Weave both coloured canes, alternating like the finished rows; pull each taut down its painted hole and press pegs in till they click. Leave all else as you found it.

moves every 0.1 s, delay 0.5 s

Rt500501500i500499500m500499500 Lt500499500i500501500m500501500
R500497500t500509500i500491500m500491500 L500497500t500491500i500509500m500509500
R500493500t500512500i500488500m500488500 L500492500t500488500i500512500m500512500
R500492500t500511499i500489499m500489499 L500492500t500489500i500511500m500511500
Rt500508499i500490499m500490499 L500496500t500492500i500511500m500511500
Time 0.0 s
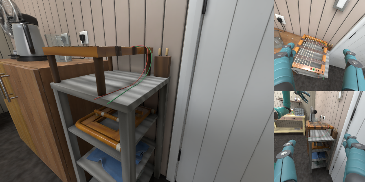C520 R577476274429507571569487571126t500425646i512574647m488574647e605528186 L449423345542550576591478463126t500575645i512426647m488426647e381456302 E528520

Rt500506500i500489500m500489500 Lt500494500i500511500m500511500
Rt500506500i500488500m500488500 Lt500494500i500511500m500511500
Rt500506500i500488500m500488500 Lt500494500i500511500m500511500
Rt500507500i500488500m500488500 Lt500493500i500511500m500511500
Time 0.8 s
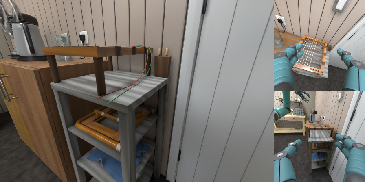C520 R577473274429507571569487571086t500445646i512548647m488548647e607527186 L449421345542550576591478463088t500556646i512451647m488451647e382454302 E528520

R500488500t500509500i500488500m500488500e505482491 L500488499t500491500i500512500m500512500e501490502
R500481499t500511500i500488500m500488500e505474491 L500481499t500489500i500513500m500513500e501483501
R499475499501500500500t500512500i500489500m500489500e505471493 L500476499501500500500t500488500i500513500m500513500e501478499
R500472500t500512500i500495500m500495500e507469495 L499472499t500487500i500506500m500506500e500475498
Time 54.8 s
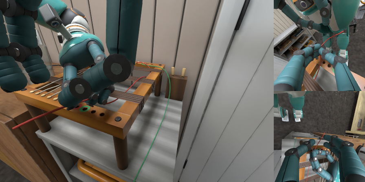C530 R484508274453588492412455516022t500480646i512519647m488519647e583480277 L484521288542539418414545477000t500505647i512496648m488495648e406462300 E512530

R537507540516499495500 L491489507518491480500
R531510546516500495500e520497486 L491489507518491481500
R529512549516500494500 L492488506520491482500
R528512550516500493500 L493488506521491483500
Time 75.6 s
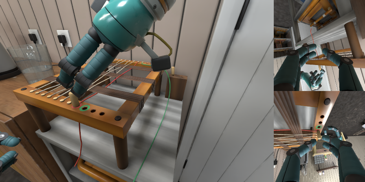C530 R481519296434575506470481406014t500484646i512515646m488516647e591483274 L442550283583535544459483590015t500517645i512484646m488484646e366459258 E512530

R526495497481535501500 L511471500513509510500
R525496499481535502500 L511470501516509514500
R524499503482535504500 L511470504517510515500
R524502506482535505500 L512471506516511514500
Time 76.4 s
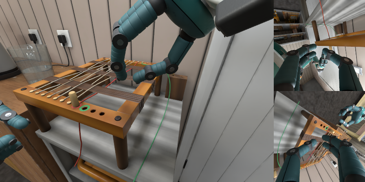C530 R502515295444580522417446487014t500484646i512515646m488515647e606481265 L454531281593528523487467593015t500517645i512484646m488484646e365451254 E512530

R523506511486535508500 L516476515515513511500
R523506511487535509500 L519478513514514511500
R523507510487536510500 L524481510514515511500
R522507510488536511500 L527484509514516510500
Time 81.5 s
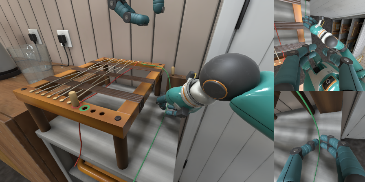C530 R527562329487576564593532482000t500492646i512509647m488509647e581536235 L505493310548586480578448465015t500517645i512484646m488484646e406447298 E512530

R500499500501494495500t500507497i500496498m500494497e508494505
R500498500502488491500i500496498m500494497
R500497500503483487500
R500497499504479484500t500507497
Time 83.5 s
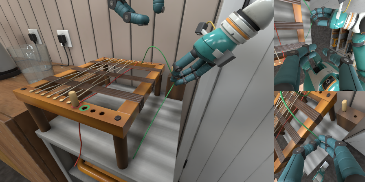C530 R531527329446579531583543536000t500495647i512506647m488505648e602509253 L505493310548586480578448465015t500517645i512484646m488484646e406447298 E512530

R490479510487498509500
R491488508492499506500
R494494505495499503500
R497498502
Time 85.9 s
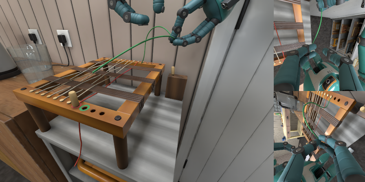C530 R527507334425567500565573518000t500495647i512506647m488505648e592496268 L505493310548586480578448465015t500517645i512484646m488484646e406447298 E512530

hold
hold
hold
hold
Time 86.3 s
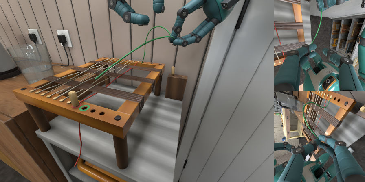C530 R527507334425567500565573518000t500495647i512506647m488505648e592496268 L505493310548586480578448465015t500517645i512484646m488484646e406447298 E512530

L500501500501502500500
L500502501501505500500
L500504502502508501500
L499506503504512501500
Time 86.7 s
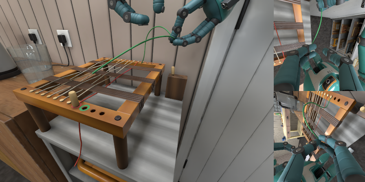C530 R527507334425567500565573518000t500495647i512506647m488505648e592496268 L505493310548586480578448465015t500517645i512484646m488484646e406447298 E512530

L499508504505514501500
L499508504505515502500
L500508503505516502500
L500508504505516502500
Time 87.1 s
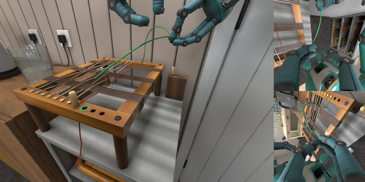C530 R527507334425567500565573518000t500495647i512506647m488505648e592496268 L505494310546586478576449459015t500517645i512484646m488484646e408448299 E512530

L500509503504514502500
L501509502504511501500
L502510500503508501500
L502510499
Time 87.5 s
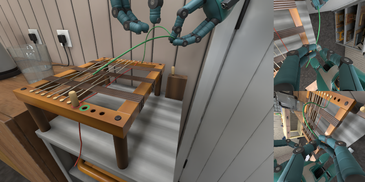C530 R527507334425567500565573518000t500495647i512506647m488505648e592496268 L504497312539589475566455440015t500517645i512484646m488484646e412450301 E512530

L502508498501502500500e503501501
L502505498e501499500
hold
hold
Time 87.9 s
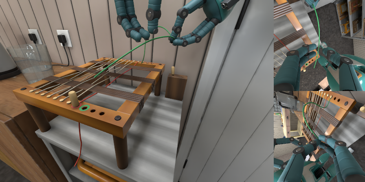C530 R527507334425567500565573518000t500495647i512506647m488505648e592496268 L504502312532591474555460427015t500517645i512484646m488484646e416452303 E512530

hold
hold
hold
Lt500495500i500505500m500504500
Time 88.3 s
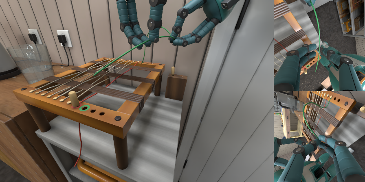C530 R527507334425567500565573518000t500495647i512506647m488505648e592496268 L505504312532591474554460426015t500517645i512484646m488484646e416452303 E512530

hold
Lt500495500i500505500m500504500
Lt500495500i500505500m500505500
Lt500496500i500505500
Lt500495500i500505500m500505500
Lt500495500i500505500m500505500
Lt500495500i500505500m500505500
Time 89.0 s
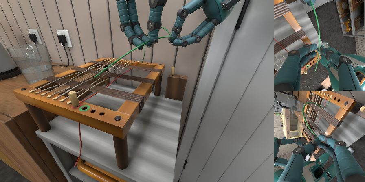C530 R527507334425567500565573518000t500495647i512506647m488505648e592496268 L505504312532591474554460426008t500513645i512488646m488487646e416452303 E512530

Lt500494500i500506500m500505500
Lt500496499i500507499m500506499
Li500504498m500503499
Lt500492497i500507497m500505498
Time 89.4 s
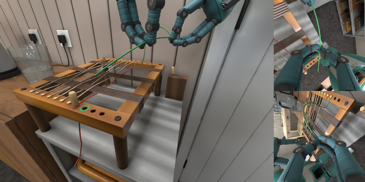C530 R527507334425567500565573518000t500495647i512506647m488505648e592496268 L505504312532591474554460426000t500508646i512493647m488492647e416452303 E512530

Li500507497
hold
hold
hold
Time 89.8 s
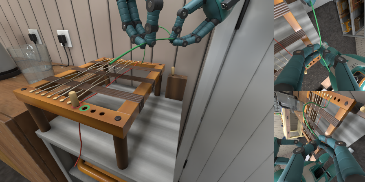C530 R527507334425567500565573518000t500495647i512506647m488505648e592496268 L505504312532591474554460426000t500507647i512494649m488495648e416452303 E512530

hold
hold
Rt500505497i500497498m500496498
Rt500497499i500504499m500503499
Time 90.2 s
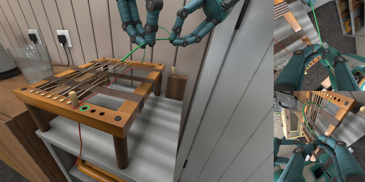C530 R527507334425567500565573518000t500495647i512506647m488505648e592496268 L505504312532591474554460426000t500506647i512494648m488495647e416452303 E512530

Rt500488499i500510499m500510499
Rt500486500i500512500m500513500
Rt500488500i500510501m500511500
Rt500494500i500506500m500506500
Rt500498500i500502500
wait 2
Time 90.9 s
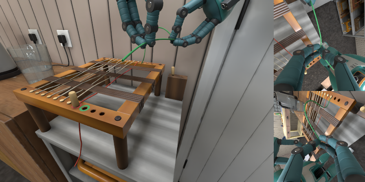C530 R527507334425567500565573518005t500488646i512511646m488510647e592496268 L505504312532591474554460426000t500505647i512494648m488495647e416452303 E512530

hold
R502499500
R505496500
R511490500
R518484501
R522480499501499500500 L500500502
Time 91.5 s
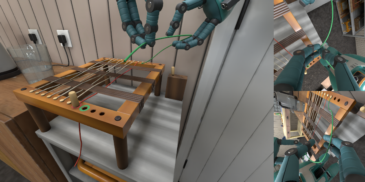C530 R527507334425567500565573518022t500480646i512518647m488519647e592496268 L505504312532591474554460426000t500505647i512495648m488495647e416452303 E512530

R523479495503497499500 L501501505501500500500
R517483487508491496500 L502501512504501500500
R507488477516484493500 L502501521507502499500
R495495469522477491500 L503502529509502499500
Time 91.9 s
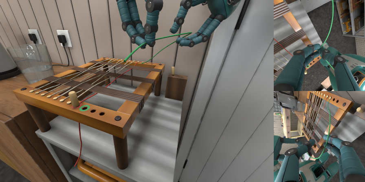C530 R533502334425566500565573518022t500480646i512518647m488519647e594494268 L505504312532591474554460426000t500505647i512495648m488495647e416452303 E512530

R486502463526472489500 L504502533511502499500
R480507461527468487500 L505502536512503500500
R476509462525466487500e505497498 L505502537512503500500
R473512466523464487500e503490502 L505503537512503500500
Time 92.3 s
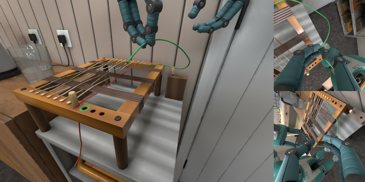C530 R538495327430572500565563541022t500480646i512518647m488519647e599490266 L506504319532593480552465422000t500505647i512495648m488495647e417453304 E512530

R473516473522463487500e496492506 L504503536512502500500
R473522484520463488500 L504503536512502500500
R472528495518461487500 L504505536512503500500
R471530504516461487500 L505507535512503500500
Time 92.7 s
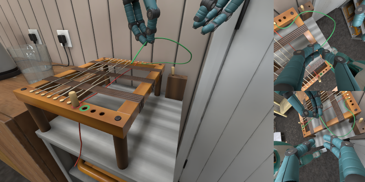C530 R530499311446584500542527586022t500480646i512518647m488519647e602492264 L508505335532595495549479415000t500505647i512495648m488495647e422453305 E512530

R469529510515460487500 L504507534512502501500
R467526515513459487500 L504507529510502501500
R466521519511459487500 L503505521508502501500
R465517521509460488500 L502504513505501500500
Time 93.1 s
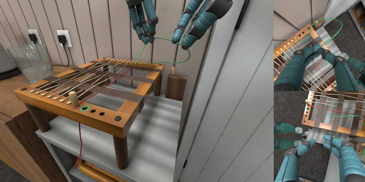C530 R520508305461592500497499600022t500480646i512518647m488519647e597490268 L509507349531595508546492412000t500505647i512495648m488495647e427454306 E512530

R466515521507461488500 L500502506
R472511518505468490500
R481507512503478493500
R490504507502488497500
